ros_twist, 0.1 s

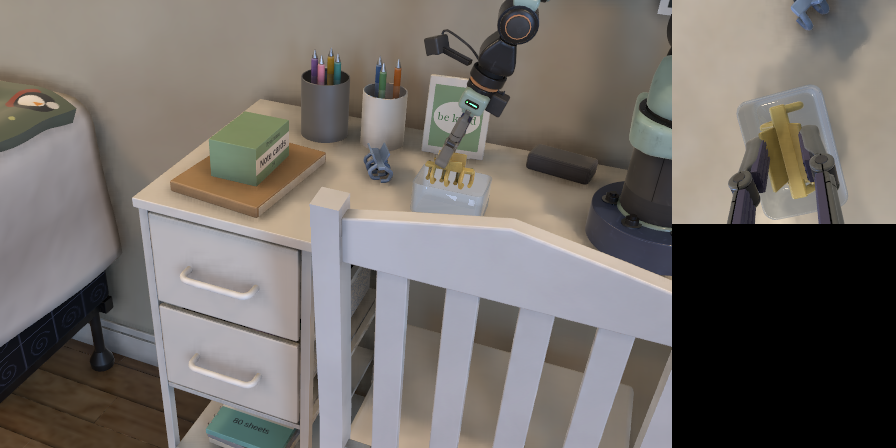R 40 -282 91, 0 -32 -95, -100 1 0, 21. Camera 956 -92 546, -79 -30 -53, -38 93 3

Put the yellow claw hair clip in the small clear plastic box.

twist: {linear: {x: 0.001, y: -0.004, z: -0.079}, angular: {x: -0.06, y: 0.01, z: 0.00}}
gripper: {position: 0.000}
